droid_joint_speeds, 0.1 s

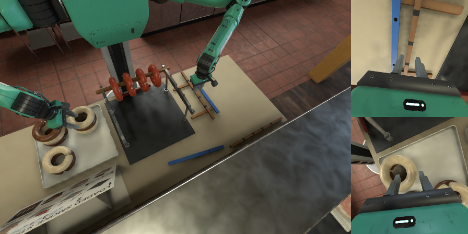R joints 100 83 -127 129 -89 54 141, 379 -325 127, -1 36 -93, 98 -16 -7, 50. L joints 67 70 -97 124 67 -71 58, 414 332 63, 0 -1 -100, 0 -100 1, 31. Torso joints 683. Base. Camera 885 -121 864, -39 27 -88, 45 89 7

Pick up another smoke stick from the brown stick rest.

[0.00, 0.00, 0.00, 0.00, 0.00, 0.00, 0.00, 0.55, -0.03, -0.01, -0.01, -0.02, -0.03, 0.03, 0.01, 0.72, 0.000, 0.000, 0.000, 0.00]
